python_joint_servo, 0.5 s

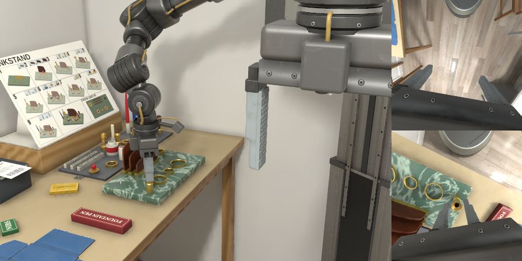R joints 51 55 -90 107 -65 -30 157, 362 -358 875, 0 0 -100, 36 93 0, 32. L joints 121 40 -127 85 -76 25 161, 569 395 1233, 0 0 -100, -50 87 -1, 110. Torso joints 921. Base. Camera 858 634 1398, -51 -79 -34, -83 55 -1
right.servo_j([0.893, 0.953, -1.564, 1.874, -1.128, -0.519, 2.743])
right.gripper.move(0.032)
left.servo_j([2.112, 0.690, -2.210, 1.488, -1.327, 0.432, 2.809])
left.gripper.move(0.110)
torso.move(0.921)
base.move(0.000, 0.000, 0.000)

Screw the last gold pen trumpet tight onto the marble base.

right.servo_j([0.975, 1.105, -1.513, 2.023, -1.238, -0.437, 2.779])
left.servo_j([2.113, 0.691, -2.209, 1.493, -1.327, 0.431, 2.812])
